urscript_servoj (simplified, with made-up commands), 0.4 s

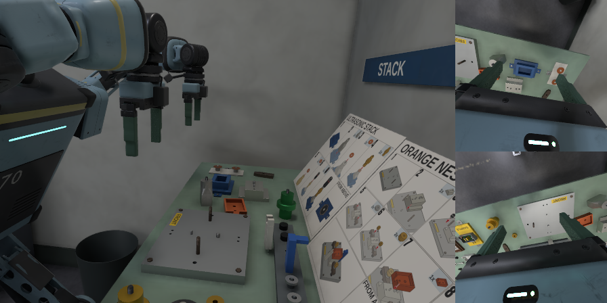R joints 147 19 -87 98 -63 98 -98, 433 -35 250, 0 0 -100, 0 100 0, 110. L joints 14 123 30 108 123 -90 31, 427 387 238, 0 0 -100, 0 100 0, 110. Torso joints 370. Base. Camera 668 -594 393, -11 96 -25, 99 13 5
right: servoj([2.5588, 0.3270, -1.5139, 1.7050, -1.0992, 1.7080, -1.7160])
right: rq_move(0)
left: servoj([0.2389, 2.1389, 0.5209, 1.8880, 2.1437, -1.5644, 0.5449])
left: rq_move(0)
set_torso([0.370])
set_base([0.000, 0.000, 0.0000])

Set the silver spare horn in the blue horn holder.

right: servoj([2.5625, 0.3311, -1.5109, 1.7168, -1.0964, 1.7066, -1.7080])
left: servoj([0.2502, 2.1340, 0.5198, 1.8982, 2.1431, -1.5683, 0.5514])
set_base([0.038, 0.007, 0.0090])
